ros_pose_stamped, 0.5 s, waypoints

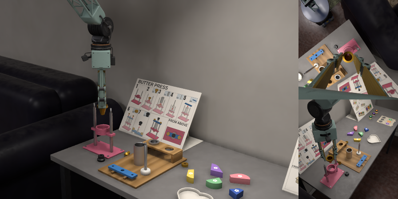R 879 95 1024, -2 -1 -100, 69 72 -2, 50. Camera -228 -1145 1539, 72 62 -29, 66 -75 1
pose: {position: {x: 0.8792, y: 0.0953, z: 1.0240}, orientation: {x: -0.371, y: -0.929, z: 0.009, w: 0.005}}
gripper: {position: 0.0496}

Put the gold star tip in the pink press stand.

pose: {position: {x: 0.8787, y: 0.0948, z: 0.9710}, orientation: {x: -0.385, y: -0.923, z: -0.001, w: 0.001}}
gripper: {position: 0.0403}
